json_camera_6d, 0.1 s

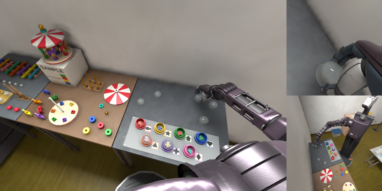R 309 12 745, 1 58 82, -17 -80 57, 37, tips 13 15 104, 20 65 105, 5 64 105, -9 35 47, -18 35 43. Base. Head -20 54. Camera 678, 0 -58 -81
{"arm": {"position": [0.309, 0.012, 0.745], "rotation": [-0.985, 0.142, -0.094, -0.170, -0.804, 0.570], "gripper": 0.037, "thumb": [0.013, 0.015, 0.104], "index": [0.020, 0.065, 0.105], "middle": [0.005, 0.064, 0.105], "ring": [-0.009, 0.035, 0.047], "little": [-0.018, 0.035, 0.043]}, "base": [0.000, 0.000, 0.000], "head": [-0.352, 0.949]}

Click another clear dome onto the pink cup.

{"arm": {"position": [0.288, 0.053, 0.708], "rotation": [-0.965, 0.216, -0.150, -0.263, -0.785, 0.561], "gripper": 0.022, "thumb": [0.016, 0.049, 0.092], "index": [0.018, 0.047, 0.101], "middle": [0.005, 0.046, 0.099], "ring": [-0.009, 0.036, 0.047], "little": [-0.018, 0.035, 0.043]}, "base": [0.000, 0.000, 0.000], "head": [-0.350, 0.947]}
